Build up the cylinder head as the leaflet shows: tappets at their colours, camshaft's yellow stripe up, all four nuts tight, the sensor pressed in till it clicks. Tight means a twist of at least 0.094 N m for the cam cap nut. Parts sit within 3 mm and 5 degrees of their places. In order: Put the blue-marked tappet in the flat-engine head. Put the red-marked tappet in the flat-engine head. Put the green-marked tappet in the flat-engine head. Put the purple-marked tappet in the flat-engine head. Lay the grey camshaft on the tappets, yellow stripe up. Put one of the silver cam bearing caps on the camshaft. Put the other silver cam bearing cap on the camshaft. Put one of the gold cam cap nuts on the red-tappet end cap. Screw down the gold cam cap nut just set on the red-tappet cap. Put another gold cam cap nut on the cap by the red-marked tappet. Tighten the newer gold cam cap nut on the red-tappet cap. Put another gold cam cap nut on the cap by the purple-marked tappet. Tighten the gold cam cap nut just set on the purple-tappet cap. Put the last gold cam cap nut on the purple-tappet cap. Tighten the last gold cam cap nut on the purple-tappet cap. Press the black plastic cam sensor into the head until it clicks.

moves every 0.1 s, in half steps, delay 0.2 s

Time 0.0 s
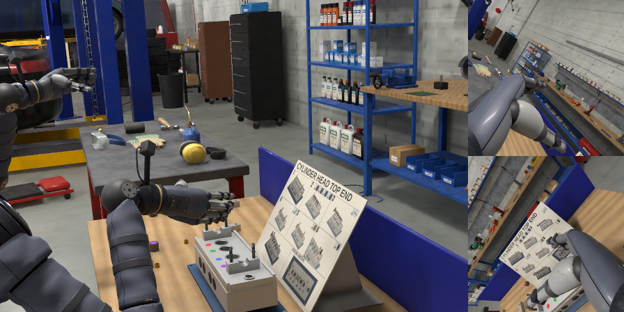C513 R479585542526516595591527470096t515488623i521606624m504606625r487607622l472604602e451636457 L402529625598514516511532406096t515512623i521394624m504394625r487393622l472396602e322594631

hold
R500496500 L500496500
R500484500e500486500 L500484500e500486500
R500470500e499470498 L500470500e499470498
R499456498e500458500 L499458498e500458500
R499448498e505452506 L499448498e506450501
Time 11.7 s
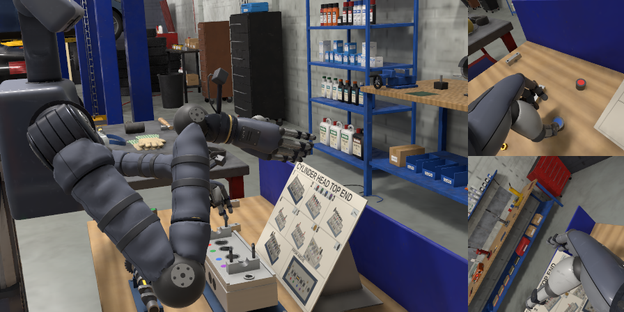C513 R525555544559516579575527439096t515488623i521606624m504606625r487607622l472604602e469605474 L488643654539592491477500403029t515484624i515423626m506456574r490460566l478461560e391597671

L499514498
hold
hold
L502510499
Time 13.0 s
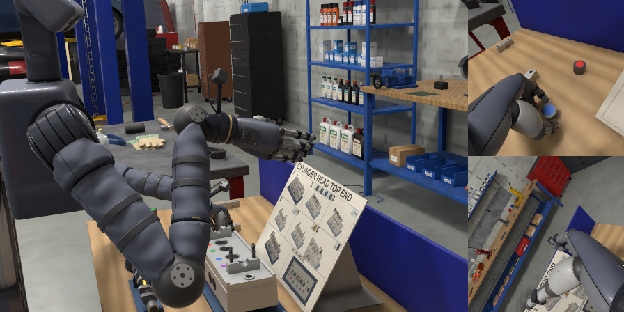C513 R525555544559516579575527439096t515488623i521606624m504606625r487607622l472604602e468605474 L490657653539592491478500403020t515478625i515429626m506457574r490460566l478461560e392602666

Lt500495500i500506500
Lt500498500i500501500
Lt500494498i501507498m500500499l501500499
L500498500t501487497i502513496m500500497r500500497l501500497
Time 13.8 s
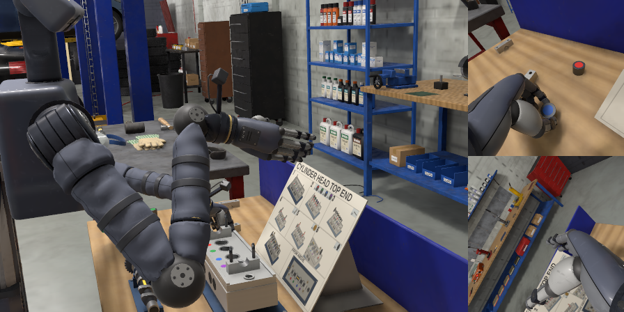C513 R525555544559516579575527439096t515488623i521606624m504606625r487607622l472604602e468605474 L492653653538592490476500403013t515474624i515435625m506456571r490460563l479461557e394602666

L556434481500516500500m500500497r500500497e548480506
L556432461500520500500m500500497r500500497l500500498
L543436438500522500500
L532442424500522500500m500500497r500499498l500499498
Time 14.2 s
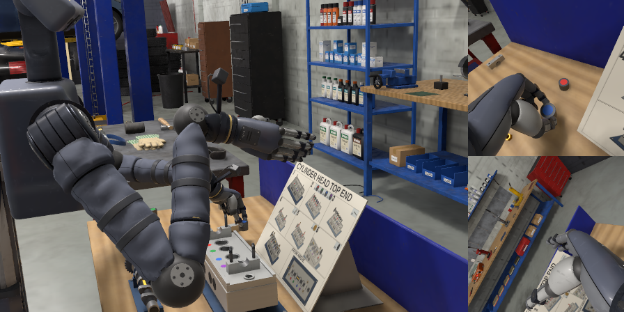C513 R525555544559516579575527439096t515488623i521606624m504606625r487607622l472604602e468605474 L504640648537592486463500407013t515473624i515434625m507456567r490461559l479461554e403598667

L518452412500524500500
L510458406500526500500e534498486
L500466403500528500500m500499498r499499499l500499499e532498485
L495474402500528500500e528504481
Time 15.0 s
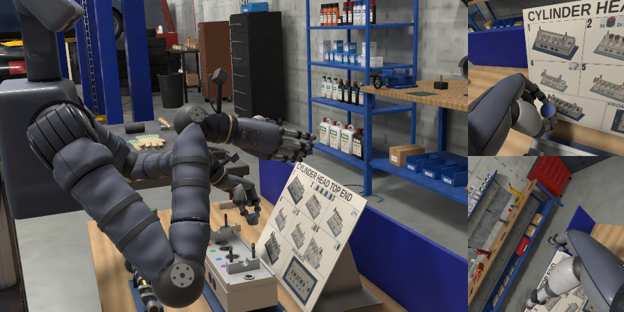C513 R525555544559516579575527439096t515488623i521606624m504606625r487607622l472604602e468605474 L505626609530592474433501426013t515473624i515434625m507455563r490459557l478459552e417600659

L472498403500524500500r500498499e522514467
L467504404500522500500e521514466
L465510413500518500500
L460518427500516500500
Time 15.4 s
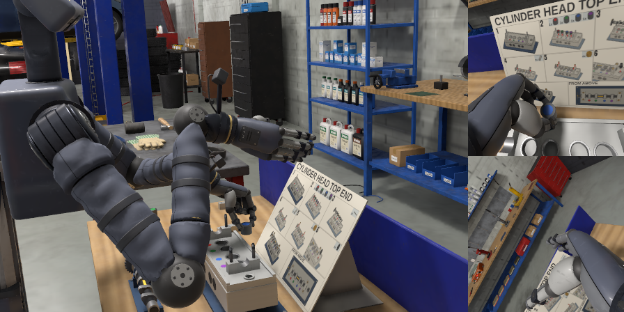C513 R525555544559516579575527439096t515488623i521606624m504606625r487607622l472604602e468605474 L499625588524592469421500439013t515473624i515434625m507455563r490457556l478458551e422603652

L463524453500512500500
L470524478498508501500
L482516494
hold
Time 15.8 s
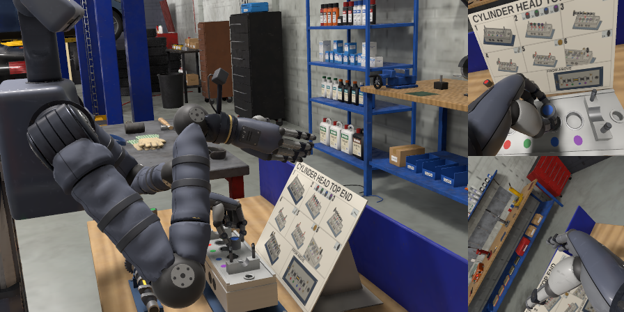C513 R525554544559516579575527439096t515488623i521606624m504606625r487607622l472604602e468605474 L491630577521592467415500447013t515473624i515434625m507455563r490457556l478458551e420607647

L500500500
hold
hold
L502500499
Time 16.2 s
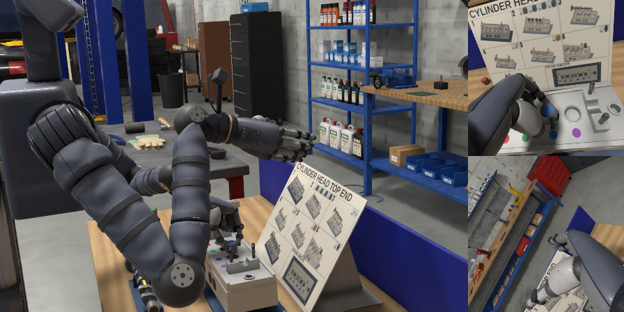C513 R525555544559516579575527439096t515488623i521606624m504606625r487607622l472604602e468605474 L491631577521592466415500447013t515473624i515434625m507455563r490457556l478458551e420607647

L502504496502500499500
L500512497
L499518498
L500520500
L500520500t501487497i502513497
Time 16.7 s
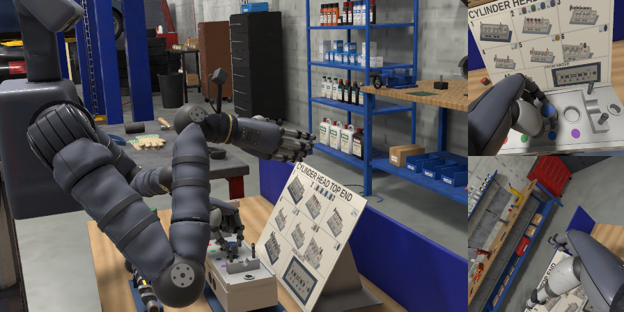C513 R525555544559516579575527439096t515488623i521606624m504606625r487607622l472604602e468605474 L491632576521592467415500447013t515473624i515434625m507455563r490457556l478458551e419608647

L500514500t501496499i501505499e498498504
Lt500501500i500499500
Lt500502500i500498500
Lt500503500i500497500
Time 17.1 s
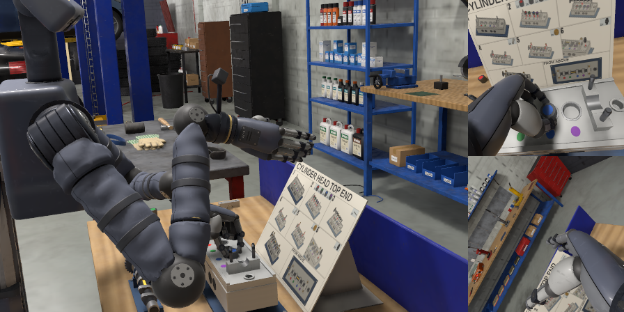C513 R525554544559516579575527439096t515488623i521606624m504606625r487607622l472604602e468605474 L491636576521592467415501447015t515474624i515433626m507455563r490457556l478458551e419608647

Lt500504500i500496500
Lt500505500i500494500m500501505r500502504l500502504
Lm500502507l500501503
Lm500502508r500502507l501502506
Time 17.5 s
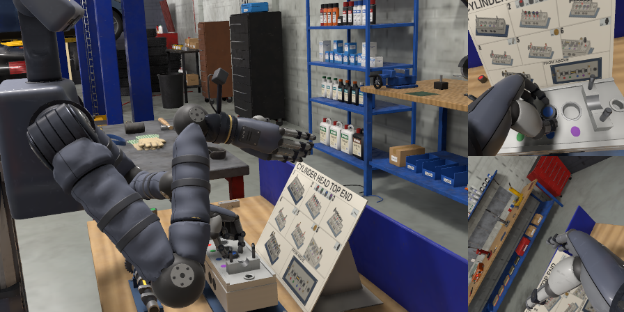C513 R525555544559516579575527439096t515488623i521606624m504606625r487607622l472604602e468605474 L491636576521592467415500447020t515478624i515430626m507455563r490457556l478458551e419608647

Lm500500506r500500504l500500503
Lm500499504r500500502l500500503
Lr500500502l500500502
hold
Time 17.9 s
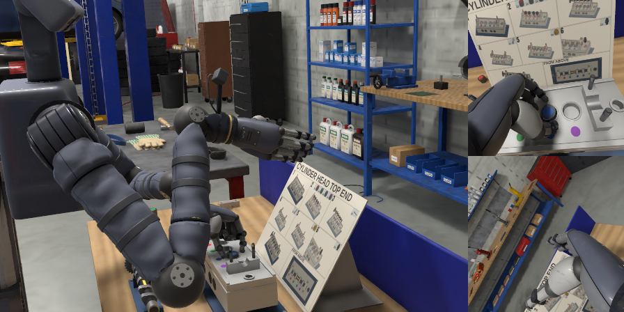C513 R525555544559516579575527439096t515488623i521606624m504606625r487607622l472604602e468605474 L491636576521592467415500447024t515480624i515426626m507457572r490459562l478460557e419608647

Lr500500502
Lr500500502l500500501
L500496500m500500501
L500480500500502500500
L501460502501506502500r500501501l501501501
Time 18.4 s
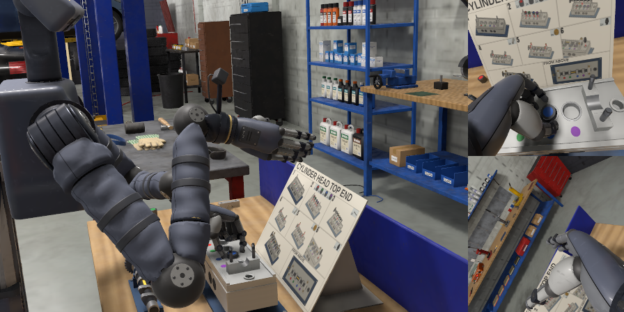C513 R525555544559516579575527439096t515488623i521606624m504606625r487607622l472604602e468605474 L491636576521592467415500447024t515481624i515426626m507456574r490459565l478460559e419608647

L504438512507514502500
L510422523511520504500t500503500i500497500
L517416540513526507500e539440543
L520420558515530509500
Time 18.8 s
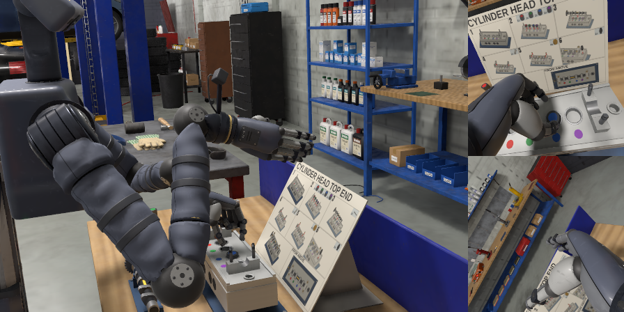C513 R525555544559516579575527439096t515488623i521606624m504606625r487607622l472604602e468605474 L492621580515594470410501457026t515482624i515424626m507456574r490460566l479461560e423603650

L523432571515532506500
L525446577517532505500
L527460580518532504500
L528470577517532502500
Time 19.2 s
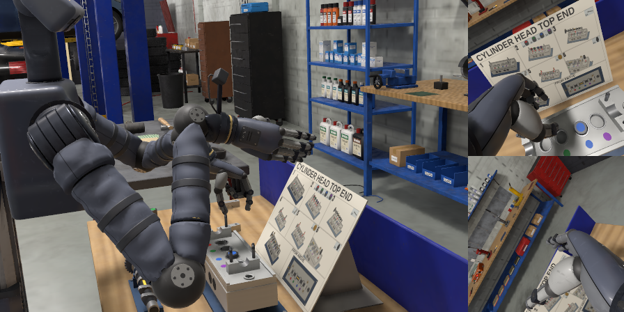C513 R525554544559516579575527439096t515488623i521606624m504606625r487607622l472604602e468605474 L497608595505598480402501479028t515483624i515423626m507456574r490460566l479461560e427589662

L527482576517534502500
L525488574518534501500
L524494573517532499500
L522498570517532499500
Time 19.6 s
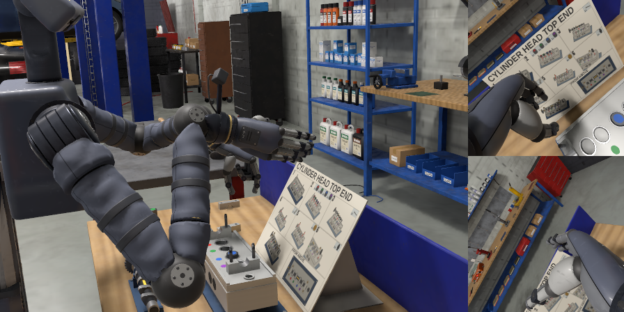C513 R525555544559516579575527439096t515488623i521606624m504606625r487607622l472604602e468605474 L503604612500600492400500504028t515483624i515423626m507456574r490460566l479461560e423579671

L522504570518532496500
L520508568518532496500
L520514568516532495500
L520518568518532494500e481482518
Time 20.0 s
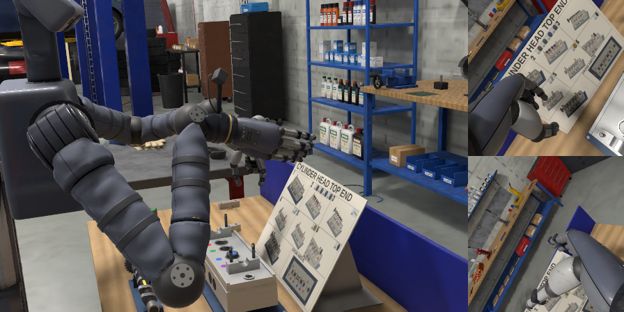C513 R525555544559516579575527439096t515488623i521606624m504606625r487607622l472604602e468605474 L507605627501600505404500528028t515483624i515423626m507456574r490460566l479461560e419574676

L518524568518532494500
L518528568517532492500
L519536566515532490500
L519544566515534490500
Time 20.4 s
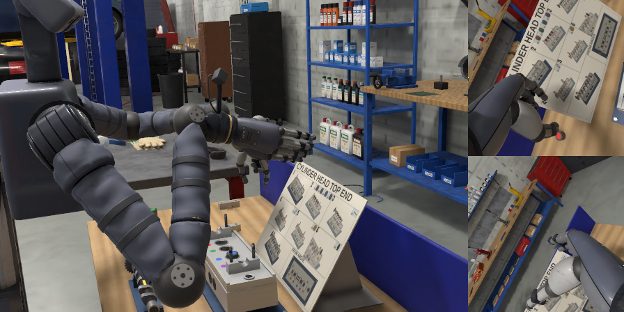C513 R525555544559516579575527439096t515488623i521606624m504606625r487607622l472604602e469605474 L511610640508599515412500547028t515483624i515423626m507456574r490460566l479461560e415572679

L516556566514534489500
L517566563513532487500
L514578557513532487500
L513586549513532487500
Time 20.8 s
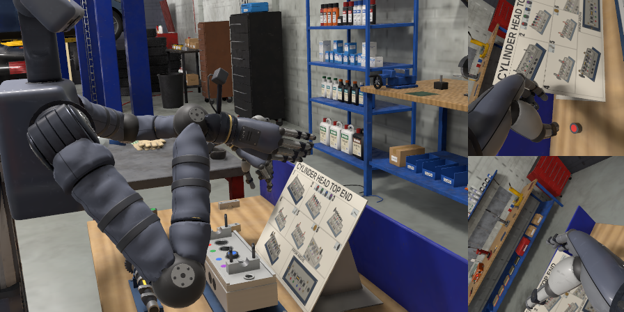C513 R525555544559516579575527439096t515488623i521606624m504606625r487607622l472604602e469605474 L515621655520596521426500567028t515483624i515423626m507456574r490460566l479461560e412574679

L507590535513530487500
L504586525510526487500
L501570512507520489500
L499552506505514493500
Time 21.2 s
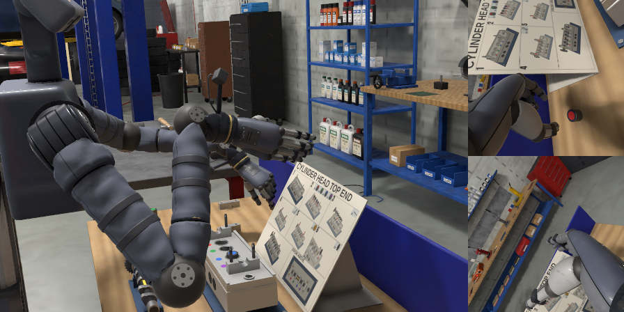C513 R525555544559516579575527439096t515488623i521606624m504606625r487607622l472604602e469605474 L518640663533592523442500581028t515483624i515423626m507456574r490460566l479461560e412582675

L498526501
L500508500502502499500
hold
hold
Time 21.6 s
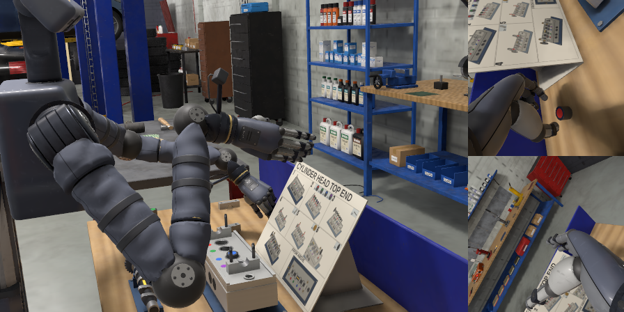C513 R525554544559516579575527439096t515488623i521606624m504606625r487607622l472604602e469605474 L518647664537590523447500585028t515483624i515423626m507456574r490460566l479461560e413585673

L501512502
L504524505
L508534507
L512540509t500495500i500505500
L512538506t500494500i500506500
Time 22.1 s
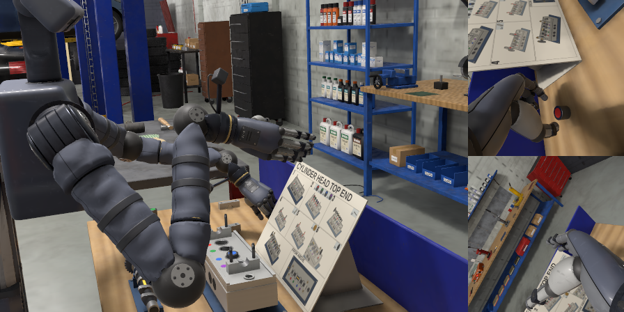C513 R525555544559516579575527439096t515488623i521606624m504606625r487607622l472604602e469605474 L518650664537590523447500585028t515483624i515423626m507456574r490460566l479461560e415587671

L509528505i500506500
L505514503t500496500i500507500
Lt500496500i500507500
Lt500496500i500507500
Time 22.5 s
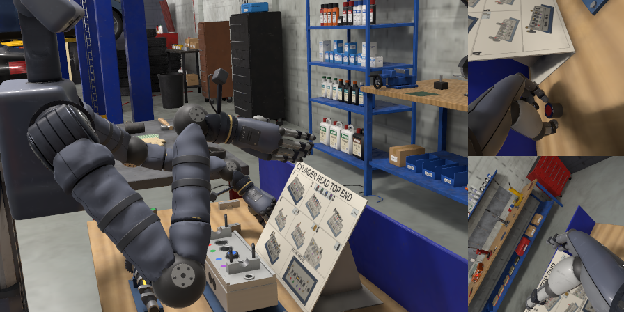C513 R525555544559516579575527439096t515488623i521606624m504606625r487607622l472604602e469605474 L521657666537590523447500585020t515478624i515429626m507456574r490460566l479461560e418590667

Lt500496500i500507500
L500496500i501505499
L500480500t501491498i502511497m500500498r500499498l500499498e496486511
L500460500500498500500t502484495i503516494m500500497r500500497l501500497e492476522
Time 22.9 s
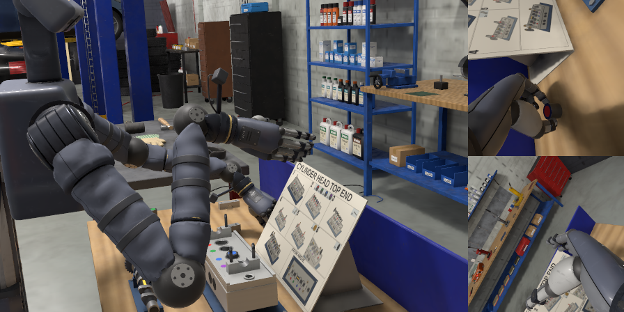C513 R525554544559516579575527439096t515488623i521606624m504606625r487607622l472604602e469605474 L521658666537590523447500585015t515476625i515434626m507456574r490460566l479461560e418590667

L498434497500494500500t502482495i503517494e483468531
L494414489500492500500t501480495i502518494m500500497r500500497l501500497e477462536
L492400483500490500500m500500497r500500497e473456537
L486396476500490500500m500500497l500500497e474456535
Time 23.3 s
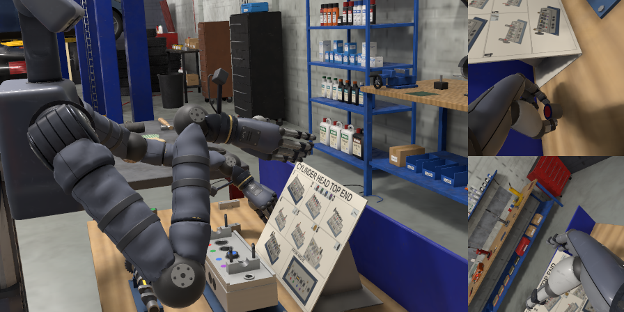C513 R525554544559516579575527439096t515488623i521606624m504606625r487607622l472604602e468605474 L520645665536590525444500583014t515475624i516436625m507456571r490460563l480461557e415583673

L480398465500488500500t502482495i503518494m500500497r500500497l500500498e473456531
L475402456498486501500
L470410445498486501500m500500497r500500497l500499498
L464418434500486500500
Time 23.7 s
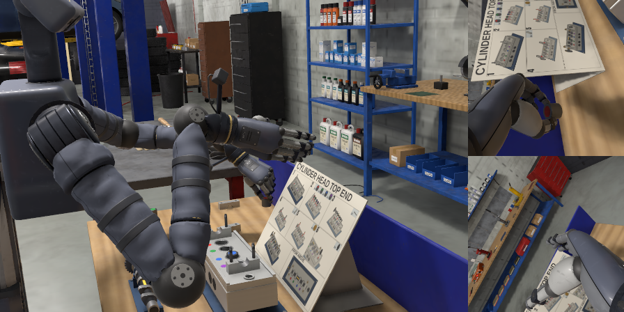C513 R525554544559516579575527439096t515488623i521606624m504606625r487607622l472604602e468605474 L517625659535590528438500578013t515475624i515436626m507456568r491460560l479461554e409574680

L459430425500484500500t501482495m500500497r499499498l500499498
L456442418498482501500
L452456413498482501500m500499498l500499499
L450468407498484501500r500499499
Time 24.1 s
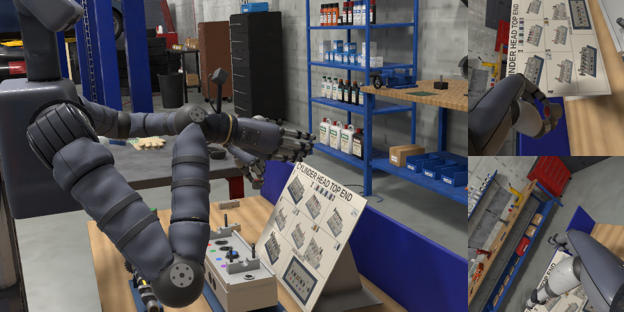C513 R525555544559516579575527439096t515488623i521606624m504606625r487607622l472604602e468605474 L508608643531590532428500570013t515474624i515436626m507456564r490459557l479460552e407571682

L447486404498484501500
L446500402500484500500
L449518406500484500500m500500499r500498499l500499499
L451534409500486500500
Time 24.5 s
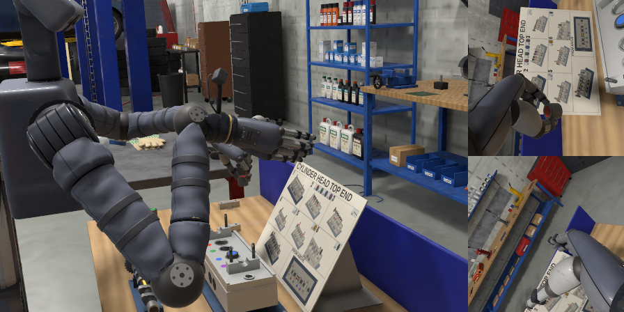C513 R525555544559516579575527439096t515488623i521606624m504606625r487607622l472604602e468605474 L498604625527590535421500562014t515474624i515436626m507455563r490459557l478459551e412574679

L454552416500488500500
L459568428500488500500e523556454
L468580446500488503500
L479584463500490503500
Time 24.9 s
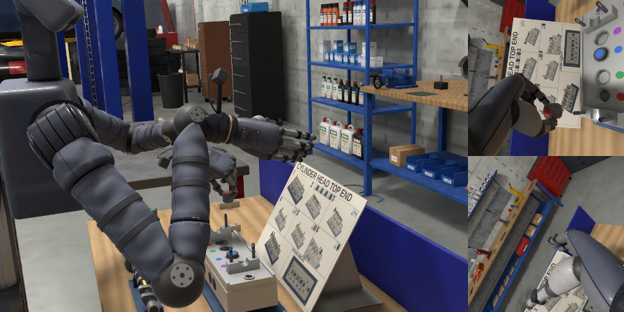C513 R525555544559516579575527439096t515488623i521606624m504606625r487607622l472604602e468605474 L487614605524590537415501552014t515474624i515436626m507455563r490457556l478458550e418586670

L488572479500494500500
L494554489500496500500
L498528497500498500500
hold
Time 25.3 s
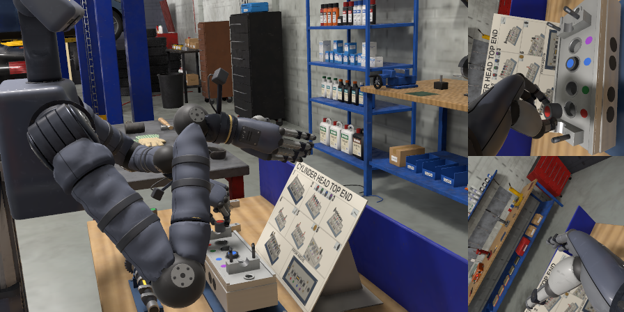C513 R525555544559516579575527439096t515488623i521606624m504606625r487607622l472604602e468605474 L484628600521590539412500548014t515474624i515436626m507455563r490457556l478458550e416595664

hold
hold
L503502500
L504506499
L503512500
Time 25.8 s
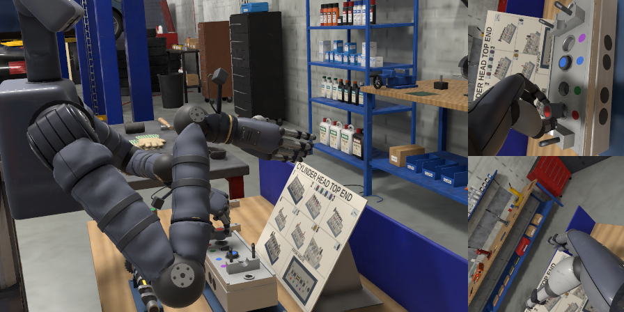C513 R525555544559516579575527439096t515488623i521606624m504606625r487607622l472604602e468605474 L484631600520590539412500547014t515474624i515436626m507455563r490457556l478458550e416595664

L500518500
L500522500
L500522500t500486497i502514496
L500516500t500495499i501504499
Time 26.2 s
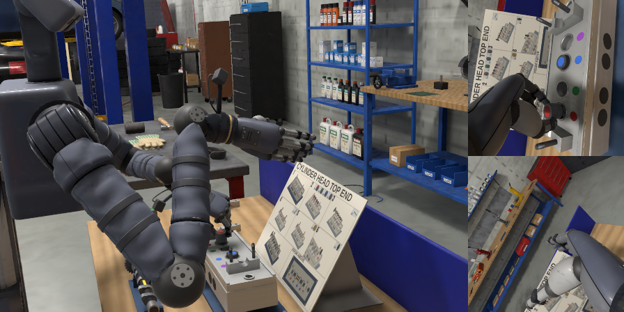C513 R525555544559516579575527439096t515488623i521606624m504606625r487607622l472604602e468605474 L484634599521590539412500547014t515475624i515436625m507455563r490457556l478458550e415596663

Lt500501500i500499500
Lt501502500i500498500
Lt501503500i500497500
Lt500503500i500496500
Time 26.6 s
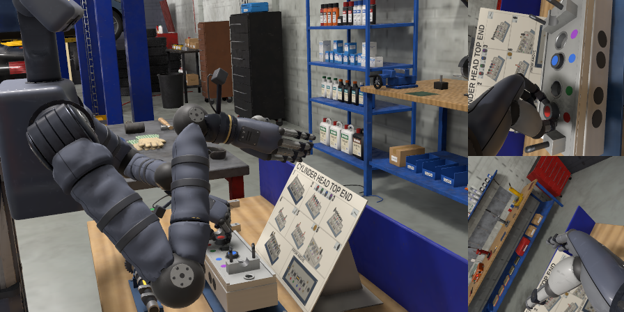C513 R525555544559516579575527439096t515488623i521606624m504606625r487607622l472604602e468605474 L484636599520590539412500547017t515477625i515434626m507455563r490457556l478458550e414597663

Lt500506500i500492500m500501505r500502504l500502504
Lt500503500m499501506r500501504l500501503
Lt500501500m499499507r500502507l501502506
Lm499500506r500500504l500501502
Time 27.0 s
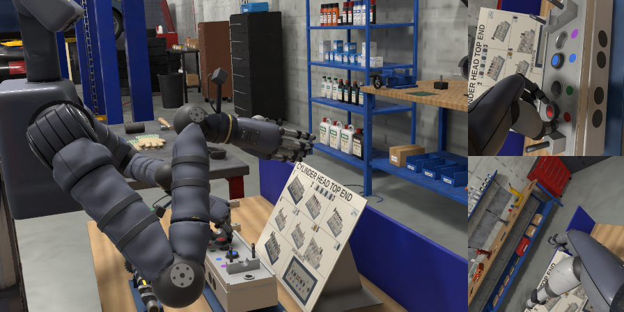C513 R525555544559516579575527439096t515488623i521606624m504606625r487607622l472604602e468605474 L484636599520590539412500547025t515482625i515427626m507456566r490458559l478459553e414597663

Lm500500505r500500504l501502503
Lm500500502r500500502l501501503
Lm500500502r500500502l501500504
Ll500500502
